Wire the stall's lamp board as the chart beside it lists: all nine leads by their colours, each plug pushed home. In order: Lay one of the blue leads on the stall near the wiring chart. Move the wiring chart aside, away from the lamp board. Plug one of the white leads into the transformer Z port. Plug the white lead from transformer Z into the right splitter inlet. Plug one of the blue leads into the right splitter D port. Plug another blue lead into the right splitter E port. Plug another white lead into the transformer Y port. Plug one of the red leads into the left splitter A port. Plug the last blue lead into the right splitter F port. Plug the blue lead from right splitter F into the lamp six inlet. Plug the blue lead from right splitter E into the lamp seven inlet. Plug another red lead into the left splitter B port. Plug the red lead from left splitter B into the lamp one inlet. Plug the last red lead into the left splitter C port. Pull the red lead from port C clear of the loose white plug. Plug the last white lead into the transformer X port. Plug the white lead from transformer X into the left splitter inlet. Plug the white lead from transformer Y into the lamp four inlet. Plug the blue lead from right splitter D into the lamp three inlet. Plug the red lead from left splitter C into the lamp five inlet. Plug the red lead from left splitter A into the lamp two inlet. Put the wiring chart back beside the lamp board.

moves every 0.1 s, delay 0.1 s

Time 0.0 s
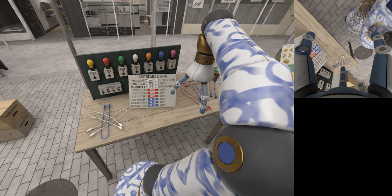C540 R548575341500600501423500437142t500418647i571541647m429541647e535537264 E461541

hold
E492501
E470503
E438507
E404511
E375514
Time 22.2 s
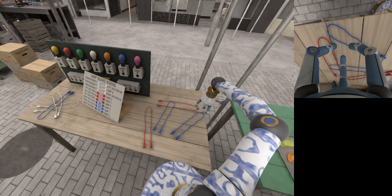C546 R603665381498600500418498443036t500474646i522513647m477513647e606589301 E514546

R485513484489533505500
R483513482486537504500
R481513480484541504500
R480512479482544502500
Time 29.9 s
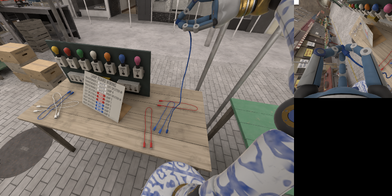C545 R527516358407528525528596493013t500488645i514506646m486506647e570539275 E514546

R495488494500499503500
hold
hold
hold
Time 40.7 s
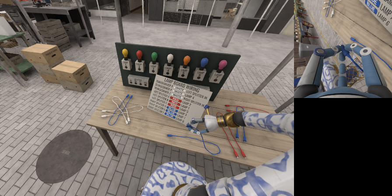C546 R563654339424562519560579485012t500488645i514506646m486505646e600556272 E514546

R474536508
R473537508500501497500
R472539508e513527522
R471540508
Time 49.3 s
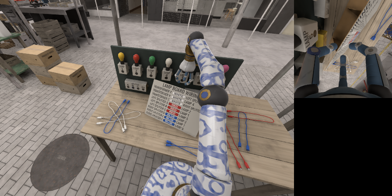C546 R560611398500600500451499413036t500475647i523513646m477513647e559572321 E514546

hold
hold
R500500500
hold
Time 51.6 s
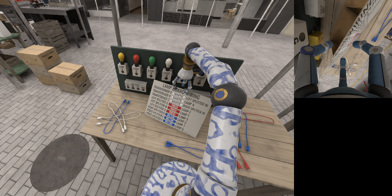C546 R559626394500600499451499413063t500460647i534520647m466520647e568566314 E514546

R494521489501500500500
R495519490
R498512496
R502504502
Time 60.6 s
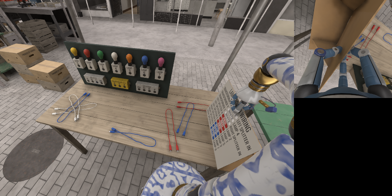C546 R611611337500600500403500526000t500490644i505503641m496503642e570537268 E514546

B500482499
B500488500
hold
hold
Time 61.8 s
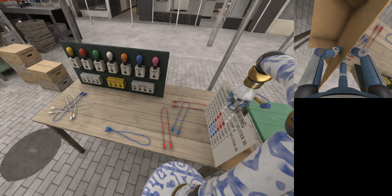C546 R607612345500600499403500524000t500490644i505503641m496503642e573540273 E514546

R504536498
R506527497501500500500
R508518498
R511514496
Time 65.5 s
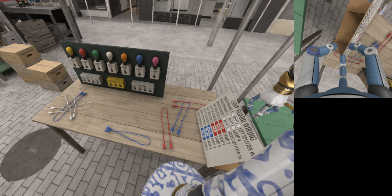C546 R643611337500600500403500524035t500474646i522513647m478513646e589549276 E514546

R508485498
hold
hold
hold
R501500500
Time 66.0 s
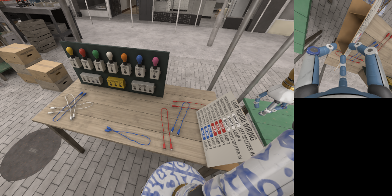C546 R644609336500600500403500524035t500474646i522513647m478513647e590550276 E514546

B500503500
B500507500
B500512500
B500515500
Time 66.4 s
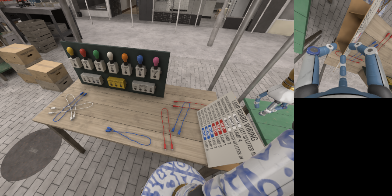C546 R644609336500600500403500524035t500474646i522513647m478513647e591550276 E514546

B500519500
B501523500
B501527500
B501530500
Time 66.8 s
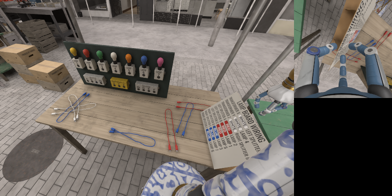C546 R644609336500600500403500524035t500474646i522513647m478513647e590550276 E514546

B500534500
B500537500
B500540501
B501543501
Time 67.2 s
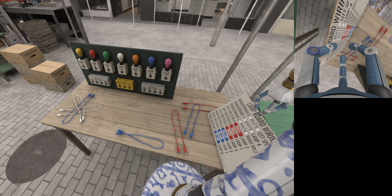C546 R644609336500600500403500524035t500474646i522513647m478513647e590550276 E514546

B501547500
B501550500
B501552500
B501554500
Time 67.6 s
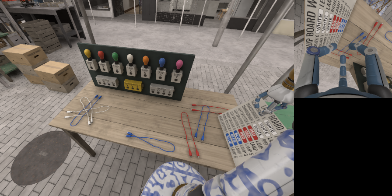C546 R644609336500600500403500524035t500474646i522513647m478513647e590550276 E514546

B501556500
B501558500
B501560500
B501561501
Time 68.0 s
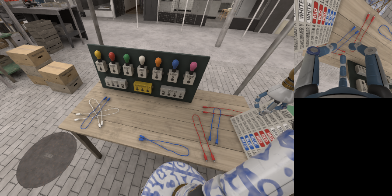C546 R644609336500600500403500524035t500474646i522513647m478513647e590550276 E514546

B501563501
B501564500
B501565500
B501565500
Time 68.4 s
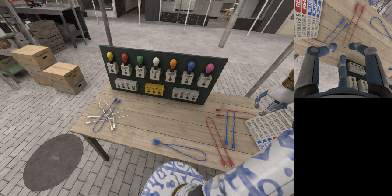C546 R644609336500600500403500524035t500474646i522513647m478513647e593550275 E514546

B501565500
B501565500
B501565501
B501565501
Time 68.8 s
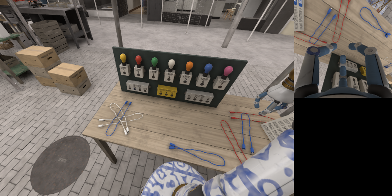C546 R644609336500600500403500524035t500474646i522513647m478513647e593550275 E514546

B501564500
B501563500
B501562500
B500561500
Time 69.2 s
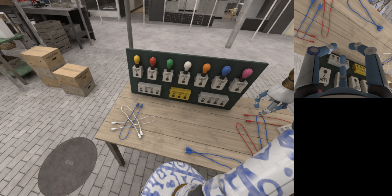C546 R644609336500600500403500524035t500474646i522513647m478513647e593550275 E514546

B500559500
B501557501
B501555501
B501553500
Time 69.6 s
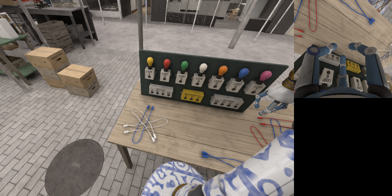C546 R644609336500600500403500524035t500474646i522513647m478513647e590550276 E514546

B501550500
B501548500
B501545500
B501542500
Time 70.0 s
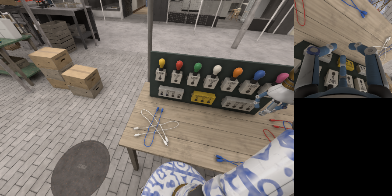C546 R644609336500600500403500524035t500474646i522513647m478513647e590550276 E514546

B500538500
B500535500
B500532501
R500500500 B501529501
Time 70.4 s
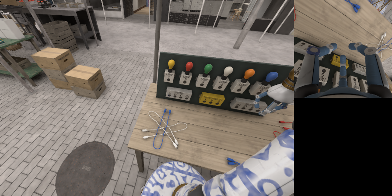C546 R644609336500600500403500524035t500474646i522513647m478513647e590550276 E514546

B501525500
B500521500
B500517500
B500513500
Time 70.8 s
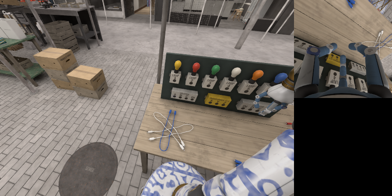C546 R644609336500600500403500524035t500474646i522513647m478513647e590550276 E514546

B500509500
hold
hold
hold
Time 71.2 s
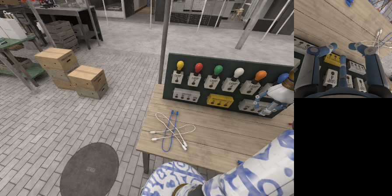C546 R644609336500600500403500524035t500474646i522513647m478513647e590550276 E514546

hold
hold
E493500
E475500
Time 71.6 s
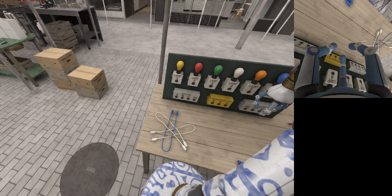C546 R643609338500600500403500523035t500474646i522513647m478513647e590550277 E514546

E452500
E441500
E451500
hold
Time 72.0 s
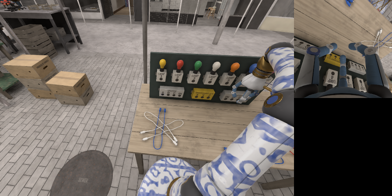C546 R617609366500600500400500502035t500474646i522513647m478513647e578550295 E502546

hold
hold
hold
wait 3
R498502501
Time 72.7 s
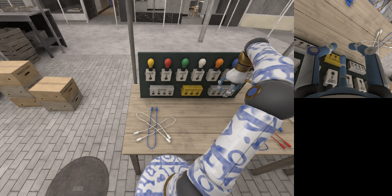C546 R613609369500600500400500499035t500474646i522513647m478513647e576550297 E500546

R491508504498502501500
R480518508494506501500
R467530512490509501500
R454540514487512500500
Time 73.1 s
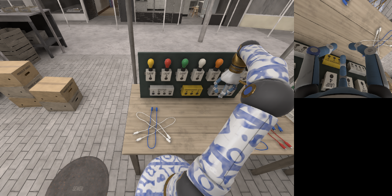C546 R606616371498600492400499507035t500474646i522513647m478513647e574552302 E500546

R442548513484515498500
R432554509481517495500
R423558503479517490500e473524540
R420560494479517484500e466526540
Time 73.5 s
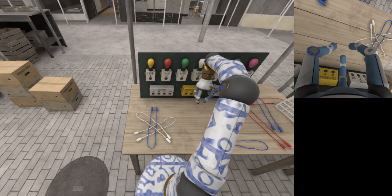C546 R578638374501594467405511528035t500474646i522513647m478513647e566560317 E500546

R420559485480516479500e458528538
R423555477483514474500e452528535
R429550471486511470500e448529529
R439543466490509469500e447528522
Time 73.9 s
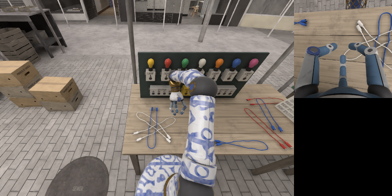C546 R547661365523579443423551539035t500474646i522513647m478513647e546572332 E500546

R449537465495506469500e449526515
R460530467498503471500e454522509
R470523471500501476500e461518505
R479516477501500481500e470515502
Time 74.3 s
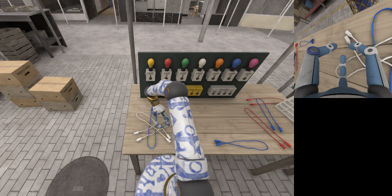C546 R530674352549561438453578540035t500474646i522513647m478513647e527582336 E500546

R487510484502500487500
R493505492501500494500
hold
R500500500500500500500
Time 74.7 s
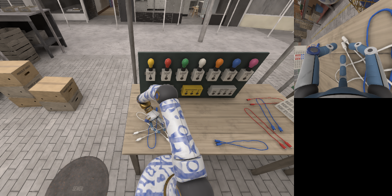C546 R527676348556556439462583541035t500474646i522513647m478513647e521584336 E500546

hold
hold
R510506489
R519513479
R523516474
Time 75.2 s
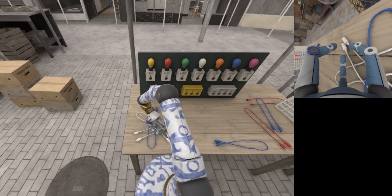C546 R532680342556556439462583541035t500474646i522513647m478513647e523583336 E500546

R521514476
R514509485
hold
hold
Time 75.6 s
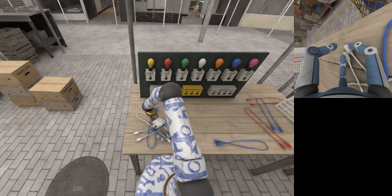C546 R536683337556556439462583541035t500474646i522513647m478513647e525581336 E500546

hold
R506501510
R511502518
R510507514
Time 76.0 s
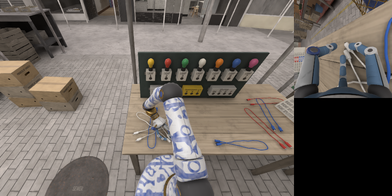C546 R538683340556556439462583541035t500474646i522513647m478513647e526583337 E500546

R505510504
R503509497
R505506494i501504501
R509503489i503506502
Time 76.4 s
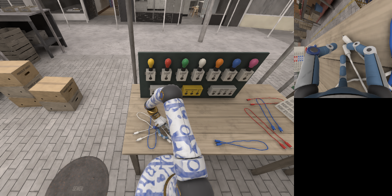C546 R541687340556556438462583541032t500474646i519507644m478513647e527585338 E500546

R511501484i504508503
R514501479i505509503
R516501476i505510504
R517501474i506511504
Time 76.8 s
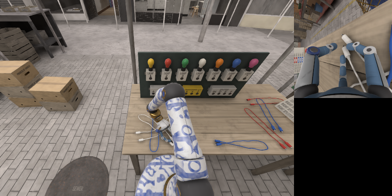C546 R546686333556556439462583541032t500474646i519508644m478513647e529581336 E500546

R516500475i507512504
R509493485i508513505
R499486498i509514505
R479483512
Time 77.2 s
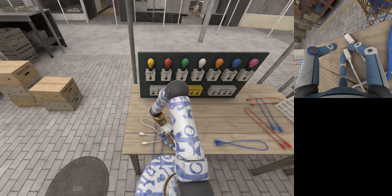C546 R549684328556556439462583541039t500474646i525519649m478513647e531576334 E500546

R462483523i500498499
R453485527i496493498
R456486525i496492498e483511503
R472491515
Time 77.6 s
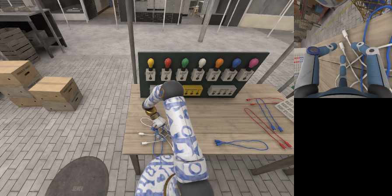C546 R532677338556556439462583541037t500474646i524515648m478513647e524578334 E500546

R489497506
Ri499499499
hold
R502500499500501500500
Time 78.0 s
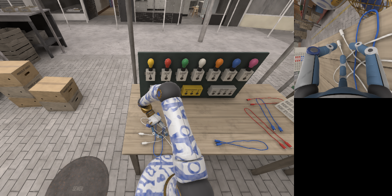C546 R529676339556556439462583541035t500474646i522513646m478513647e523579335 E500546

R513504495500505500500
R525508492500510500500
R532510490500513500500
R533510489500514500500
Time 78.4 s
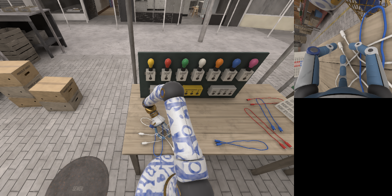C546 R537679336548556432468583545035t500474646i522513646m478513647e529579336 E500546

R533511489500513500500
R531510490500512500500
R519506493500508500500
R507502497
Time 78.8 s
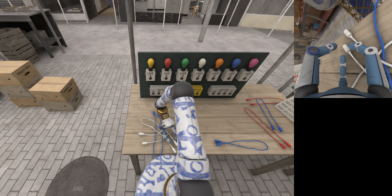C546 R549683332536556425475583550035t500474646i522513646m478513647e538580337 E500546

hold
hold
R502504497500499500500
R503509495500498500500
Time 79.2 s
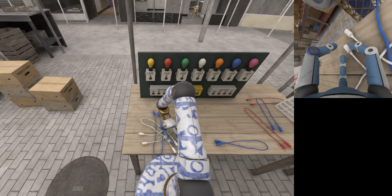C546 R549684332536556425476583550035t500474646i522513646m478513647e539581337 E500546

R502512496
R500512498
R500511500
R500511500
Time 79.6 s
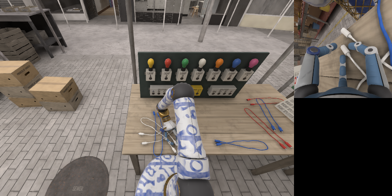C546 R550688331537556426475583550033t500474646i522509646m478509646e538584338 E500546

R501509498t500505500i496502501m504501501
Rm504504501
Ri495506502m505505501
Rt500505500i494505501m506505501
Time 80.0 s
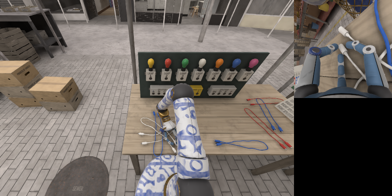C546 R549689331537556426474583550027t500479646i522504646m480504645e539584338 E500546

Ri493505501m506505501
Rt500505500i493505501m506504501
Rt500505500i493505501m506504501
Rt500505500i492504500m506504501
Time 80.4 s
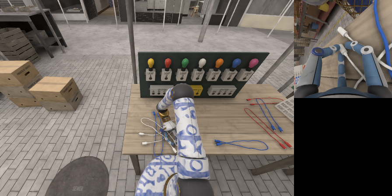C546 R549689331537556426474583550018t500484647i519502646m484502646e539584339 E500546

R502504498t500499500i492504500m506503501
Rt500499500i492504500m501505501
Ri492504501
Rt500503499i494505499m505504499
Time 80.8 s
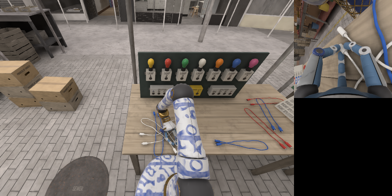C546 R549690331537556426474583550015t500484647i516500647m486501646e538585339 E500546

Rt500505498i493505497m507502498
Ri493505497
R502499498
R502491499
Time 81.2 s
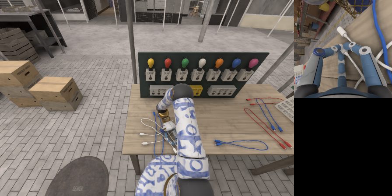C546 R550689331537556426474583550012t500486646i516501646m488503646e538584338 E500546

R501480499i493504499
R500468500m506500498
R500461500
R500459500500500500500
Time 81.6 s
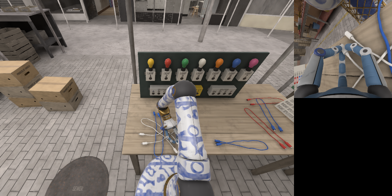C546 R550678331537556426475583550011t500488645i515506647m487504646e539575334 E500546

R500459500
R500459500
R501468500
R501484500
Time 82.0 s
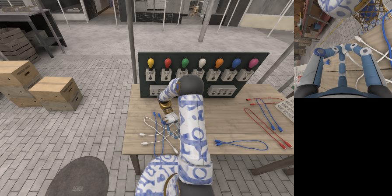C546 R550662331537557427474582551011t500489645i515506647m487504647e539564327 E500546

R500496500
hold
hold
hold
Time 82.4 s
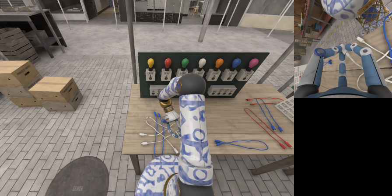C546 R550661330537556426475583550011t500489645i515506647m487504647e539564326 E500546

hold
hold
hold
hold
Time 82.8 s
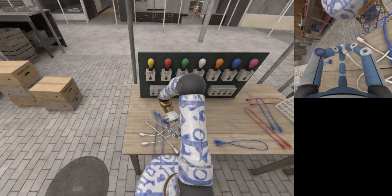C546 R550661330537556426475583550011t500489645i515506647m487504647e539564327 E500546

hold
hold
hold
hold
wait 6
